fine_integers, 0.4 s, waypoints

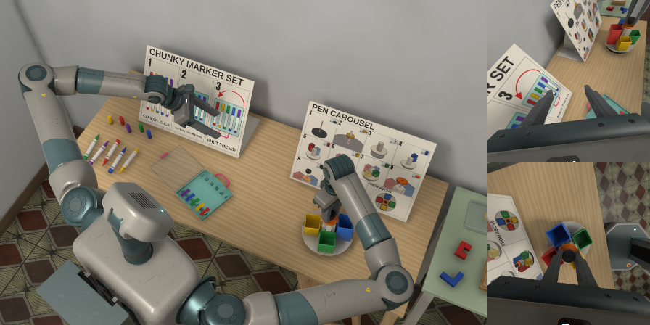R 595 -195 151, -1 0 -100, -99 16 1, 31. L 598 281 213, 45 -46 -76, -72 -70 0, 80. Base. Camera -187 -591 1775, 39 38 -84, 65 -76 -4
59494,-19534,15091,20265,-23914,-33,3070,59758,28072,21291,25111,-10583,9186,7975,0,0,0

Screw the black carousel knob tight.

59502,-19555,15110,24007,-20106,-28,4570,59735,28058,21316,25118,-10590,9187,7975,13,-7,2
